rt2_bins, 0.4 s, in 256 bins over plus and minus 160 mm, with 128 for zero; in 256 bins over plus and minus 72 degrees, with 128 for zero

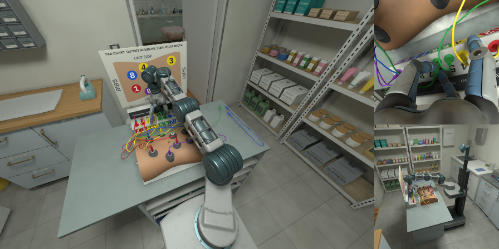R 697 19 998, -1 -13 -99, 91 41 -6, 6, tips 0 -12 157, 97 0 156, 0 13 158, -97 0 156. Base. Camera 15 132 1566, 65 -27 -71, -38 -93 0

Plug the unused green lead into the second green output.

0 127 125 119 130 120 128 255 128 128 128 128 128 128 128 128 128 127 128 127 128 128 128
